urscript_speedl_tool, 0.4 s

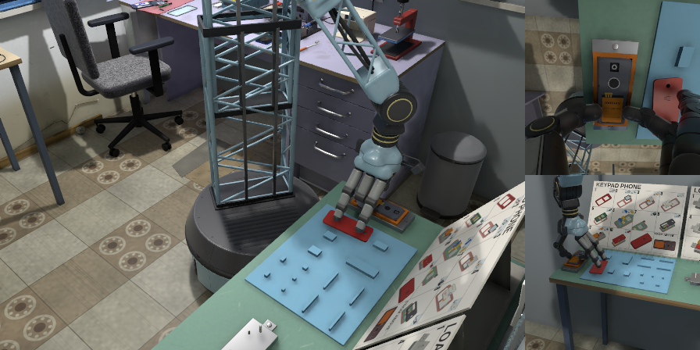R 275 767 896, -2 100 -1, -64 -2 -77, 30, tips 0 -28 158, 30 111 168, 0 25 160, -30 111 167. Camera 798, 0 61 79, 100 0 0

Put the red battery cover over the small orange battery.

speedl(in_tool([0.000, 0.000, 0.000, 0.00, 0.00, 0.00]), a=5)
rq_move(196)
set_thumb([0.000, 0.000, 0.000])
set_index([0.000, 0.016, -0.012])
set_middle([0.000, 0.000, 0.000])
set_ring([0.000, 0.016, -0.012])
